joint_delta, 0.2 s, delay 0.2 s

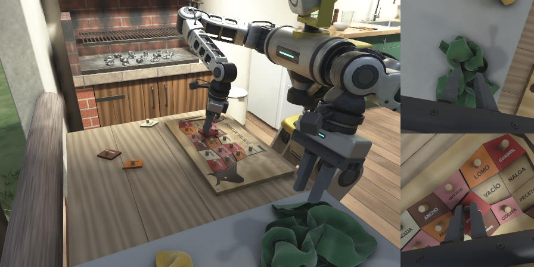R joints 105 25 -118 131 -105 78 128, 326 -107 47, 24 -16 -96, -35 -93 7, 11. L joints 129 103 -108 128 -93 99 33, 314 420 173, 25 4 -97, 15 -99 0, 25. Torso joints 394. Base. Camera 613 746 498, -26 -84 -47, -95 30 0

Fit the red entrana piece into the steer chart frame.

R495494498494500503505497 B500500500
